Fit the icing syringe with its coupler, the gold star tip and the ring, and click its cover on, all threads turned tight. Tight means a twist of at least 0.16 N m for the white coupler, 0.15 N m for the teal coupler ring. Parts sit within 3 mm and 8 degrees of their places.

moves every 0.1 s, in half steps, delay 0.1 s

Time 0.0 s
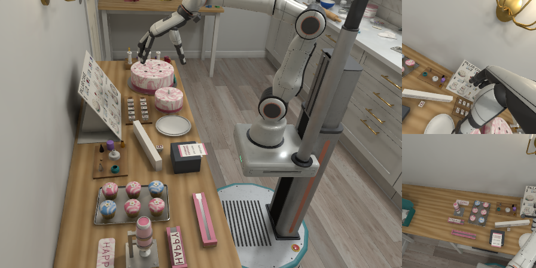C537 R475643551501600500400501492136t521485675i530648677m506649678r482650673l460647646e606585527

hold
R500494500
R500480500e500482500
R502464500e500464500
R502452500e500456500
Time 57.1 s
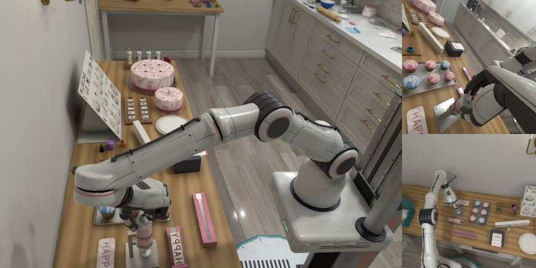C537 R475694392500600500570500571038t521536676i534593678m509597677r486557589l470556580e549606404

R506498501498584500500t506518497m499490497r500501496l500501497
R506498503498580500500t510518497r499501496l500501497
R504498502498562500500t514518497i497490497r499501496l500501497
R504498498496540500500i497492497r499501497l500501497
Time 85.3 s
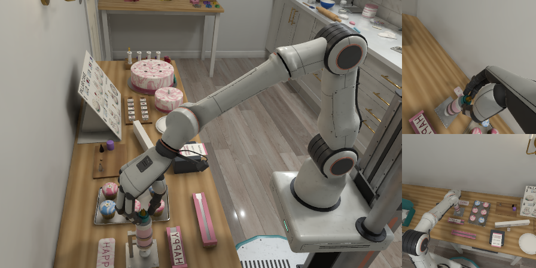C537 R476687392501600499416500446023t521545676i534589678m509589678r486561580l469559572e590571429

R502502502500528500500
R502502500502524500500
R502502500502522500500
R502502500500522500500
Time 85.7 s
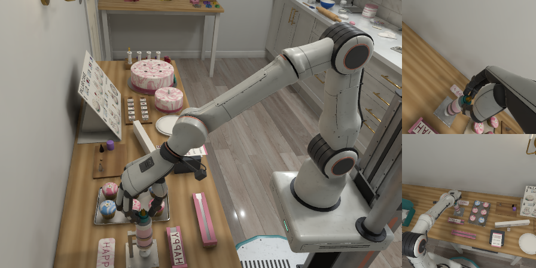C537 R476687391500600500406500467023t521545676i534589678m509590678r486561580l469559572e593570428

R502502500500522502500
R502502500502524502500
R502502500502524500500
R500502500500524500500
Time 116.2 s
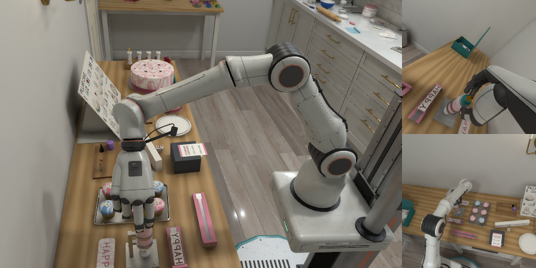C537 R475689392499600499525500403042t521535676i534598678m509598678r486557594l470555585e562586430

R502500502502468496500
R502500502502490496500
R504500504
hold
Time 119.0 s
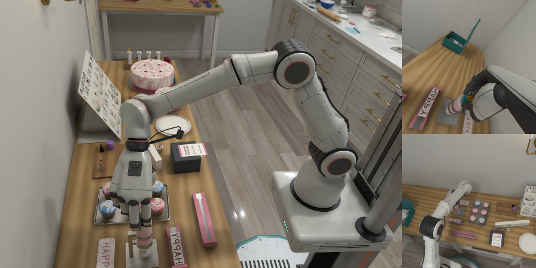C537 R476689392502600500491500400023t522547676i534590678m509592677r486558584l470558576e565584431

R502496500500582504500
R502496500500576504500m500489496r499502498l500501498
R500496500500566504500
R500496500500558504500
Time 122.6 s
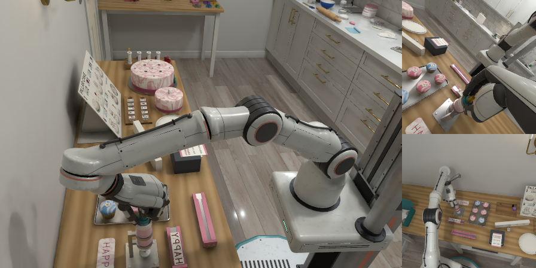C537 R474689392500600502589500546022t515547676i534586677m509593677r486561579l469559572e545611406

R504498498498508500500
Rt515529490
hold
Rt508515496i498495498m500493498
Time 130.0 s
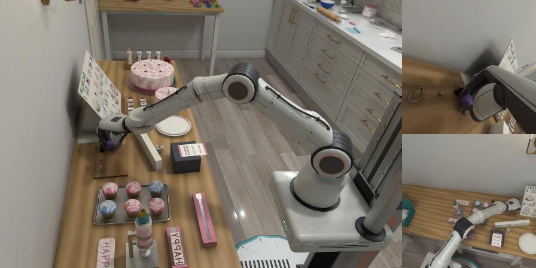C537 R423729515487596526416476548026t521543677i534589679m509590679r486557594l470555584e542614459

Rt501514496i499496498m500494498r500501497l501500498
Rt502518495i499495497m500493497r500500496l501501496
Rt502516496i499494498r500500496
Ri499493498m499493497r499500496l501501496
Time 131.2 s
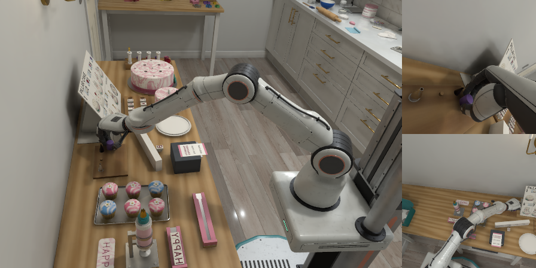C537 R423729515487596526416476548023t522545677i534588678m509589678r486558582l470558574e542614459

R502494498t501518495i499491497
R502472496m500491497r499502499
R505446490r500502499
R517426465t501519494i498491497
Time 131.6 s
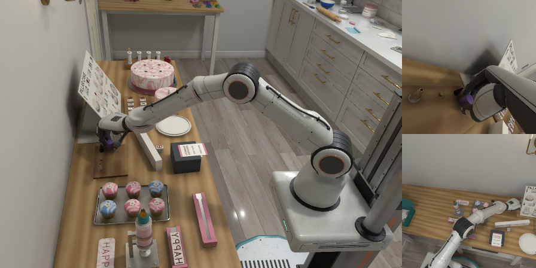C537 R423727515487596526416476548022t522545677i534588678m509589678r486560580l469559572e543613459

R529424440
R537428423
R540436413
R542442411
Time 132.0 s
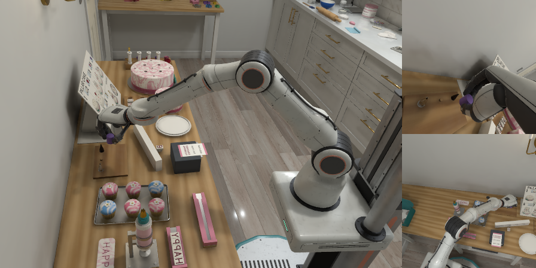C537 R427711504486595526416474548022t522545677i533588678m509589678r486561580l469559572e550599452

R542446409
R544448410
R544452408
R544452406
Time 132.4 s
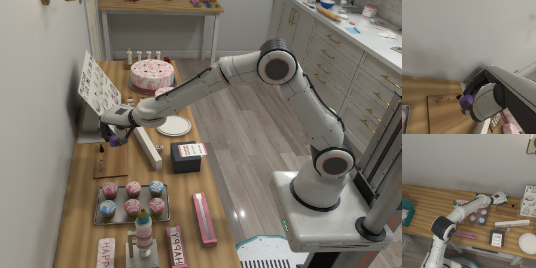C537 R435698484486595526416474548022t522545677i533588678m509589678r486561580l469559572e561587442

R544456406
R545456404
R544458406
R545458404
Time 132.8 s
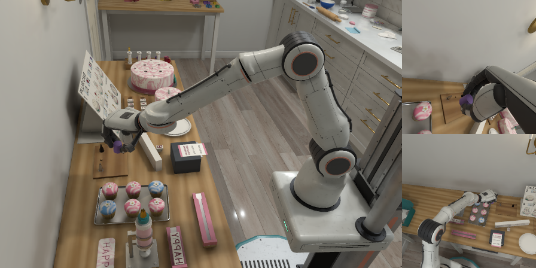C537 R443689466486595527416474548022t522545677i533588678m509589678r486561580l469559572e572579434

R545462404
R545462404496500498500
R545464404496498496500
R545464402496492496500
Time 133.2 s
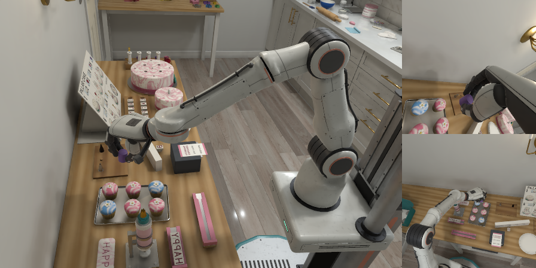C537 R453679443486595526416474548022t522545677i533588678m509589678r486561580l469559572e582574428

R545466404496484496500
R546468406497476494500
R546472406495468493500
R546474406495460493500
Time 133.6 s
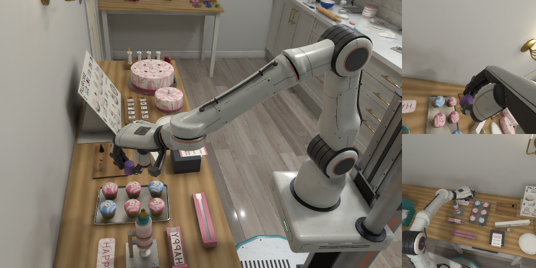C537 R463672421485596523411477539022t522545677i533588678m509589678r486561580l469559572e593570426

R546480406495454493500
R546490406494452495500
R542504413494456497500
R531520439494470497500
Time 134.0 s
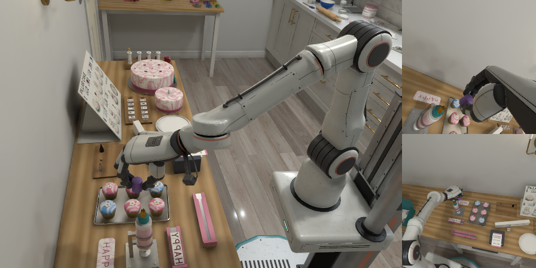C537 R472668400482597516402480509022t522545677i533588678m509589678r486561580l469559572e604568428

R517532469494488497500
R507526489496496498500
hold
hold
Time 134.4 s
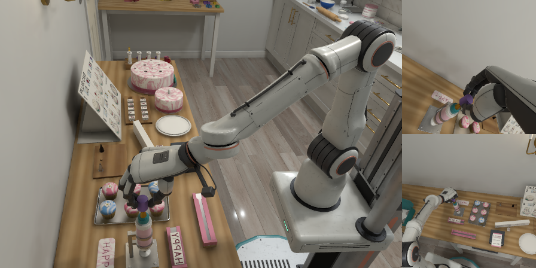C537 R476673391481598512402482496022t522545677i533588678m509589678r486561580l469559572e605568428

hold
Rt500519494i499491498m499491496
hold
hold
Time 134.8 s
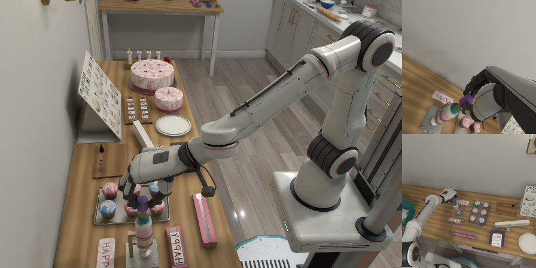C537 R476673390481598511402482496022t522545677i534588678m509589678r486561580l469559572e605568428

hold
hold
R500500504
hold
hold
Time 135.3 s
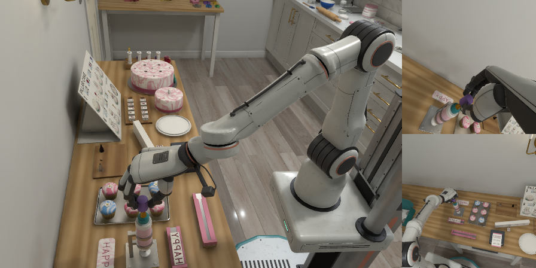C537 R476673391481598511402482496022t521545677i534588678m509589677r486561580l469559572e605568428

R502498502
hold
R502500502
R504512504498500502500
R505526507
R506530505
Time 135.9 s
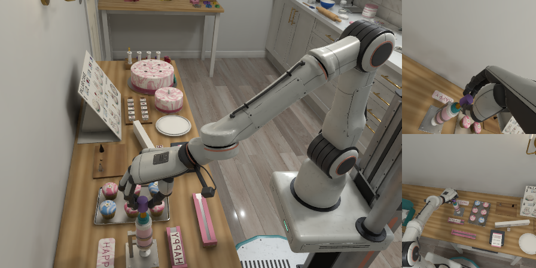C537 R477675391481598510402481496022t521545677i534588678m509589677r486561580l469559572e605568428

R504526502498500500500
R502516500
hold
hold
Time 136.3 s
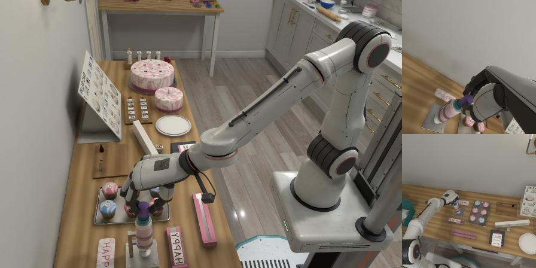C537 R477680391481598509402481496022t521545677i534588678m509589677r486561580l469559572e602568427

hold
hold
R497500506495500493500t501523493i498490497m500489496
R491504511491500485500t502528491i498487496m500487495
R487504513487500483500t502529490i498487495
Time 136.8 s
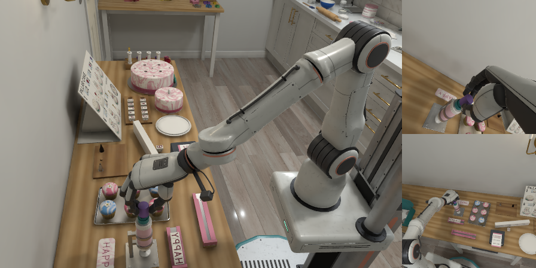C537 R477680392484599507401485497022t521545677i534588678m509589677r486561580l469559572e602568427

R489504509487500485500i498486495m499486495
R493502507489500487500t502529490
R502502500493498491500
R508502495
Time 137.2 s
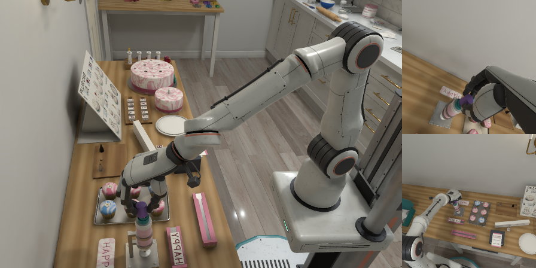C537 R475682393495600499400495498021t521545677i535587678m509588678r486561580l469559572e598569428

R512502495503502506500
R512502497509502513500
R510502495511500515500
R508506497513500517500
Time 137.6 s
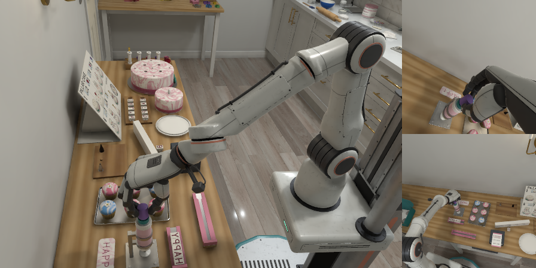C537 R476682392492600501400492497021t521545677i535587678m508589678r486561580l469559572e599569427

R508508499513500517500
R504508498509500513500
hold
hold
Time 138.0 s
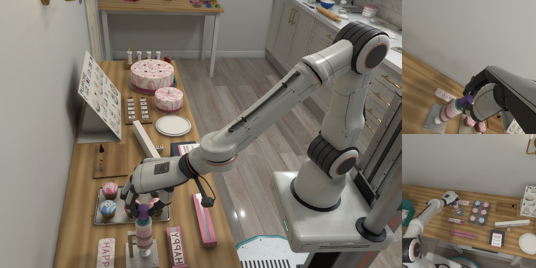C537 R477683391480597510402480496021t521545677i535587678m508589678r486561580l469559572e601568427

hold
R502510504
R502516504
R502520502
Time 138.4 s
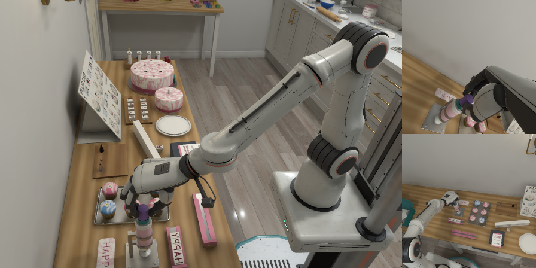C537 R477683391480597510402480496021t521545677i535587678m508589678r486561580l469559572e601569427

R502526502
R500528504
R500530504
hold
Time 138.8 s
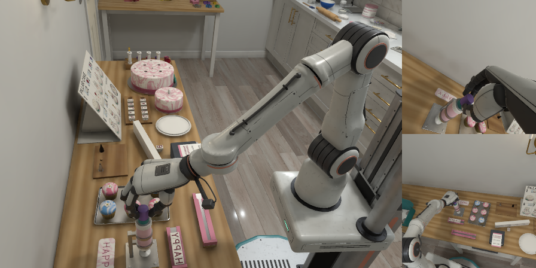C537 R477684391479597510402479496021t520546676i535586677m508589678r486561580l469559572e600569426

hold
hold
R499516506
R499508506
R500502504
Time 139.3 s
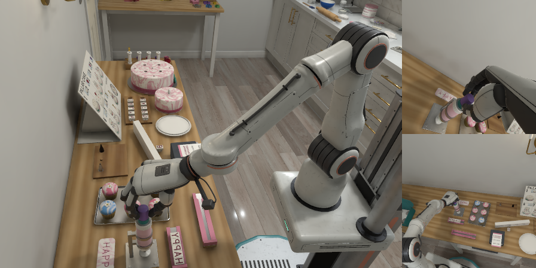C537 R477684391479597510402480496021t520546676i535586677m508589678r486561580l469559572e600569426

R500496504
R500492504
R500492504
R500492504
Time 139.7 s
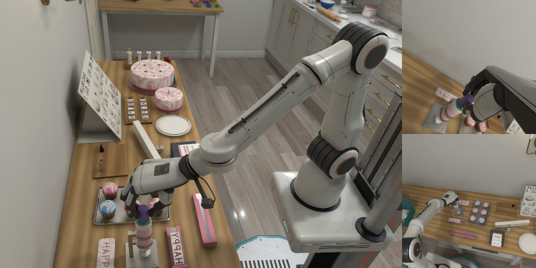C537 R477683391480598510402481496021t520546676i535586677m508589678r486561580l469559572e601569426

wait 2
R500494504t502515496i498494498m500493497
Rt500501500i500499500m500499500
R502480504t500499500i500501500m500501500
R502458504t500499500i500502500m500502500
R506432505498500500500t500499499i500502499m500502499
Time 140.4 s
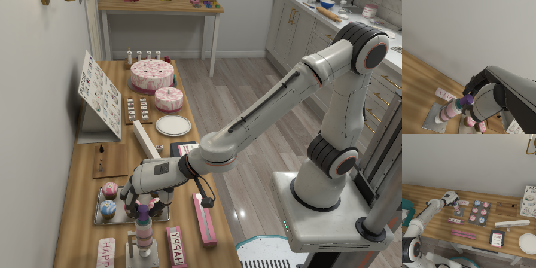C537 R477682391480598510402481496024t520544677i535588678m508590679r486561580l469559572e601568427

R511418507498500496500t500498500i500502500m500503500
R523424512497500492500t500492500i500508500m500508500r500497504l501498504
R535438515493500487500t501487500i499513500m500512500r500496505l500498504
R546450520492500481500t501485500i499515500m500514500r500497509l501497508
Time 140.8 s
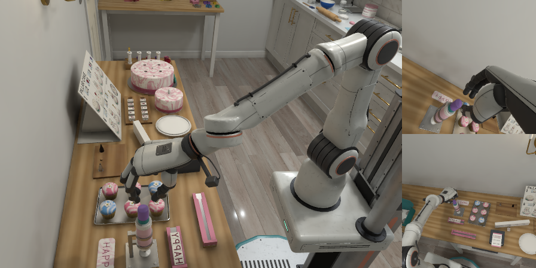C537 R478668392482598509402482496028t520542677i535590678m508593678r486561580l469559572e610567431

R554456523490500479500m500509500r500500506l500499505
R549466518492500481500r500500504l500500505
R539476515493500485500r500500503l500500502
R521488508497500490500r500500503l501500502
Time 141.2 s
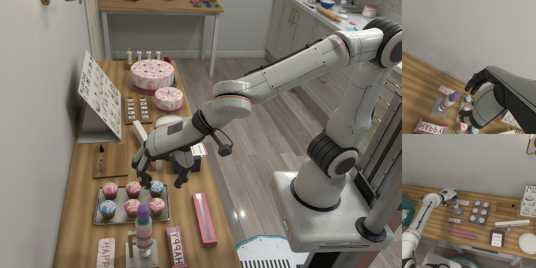C537 R489658396494600502400494497058t521527677i534606678m509607678r486558589l469556580e620567435

Rr500500503l501500502
Rr500500503l501500502
hold
Rl500499501
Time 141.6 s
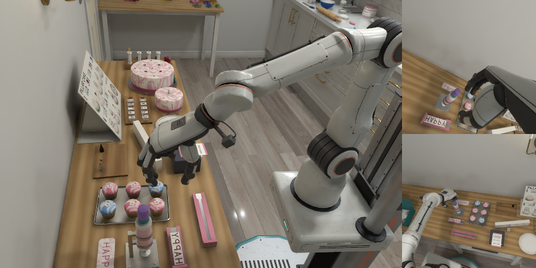C537 R493656396500600500400500497060t521526677i534606678m509607678r486558592l470556583e622567435

Rl500499501
hold
hold
hold
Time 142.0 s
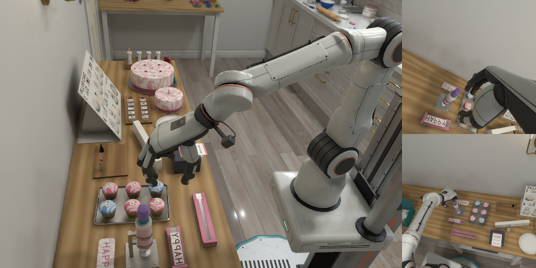C537 R493656397500600500400500497060t521526677i534606678m509607678r486557593l469555584e622567435

hold
hold
hold
hold
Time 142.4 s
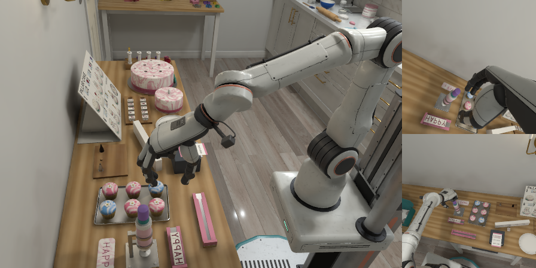C537 R493656397500600500400500497060t521526677i534606678m509607678r486557593l469555585e622567435

done
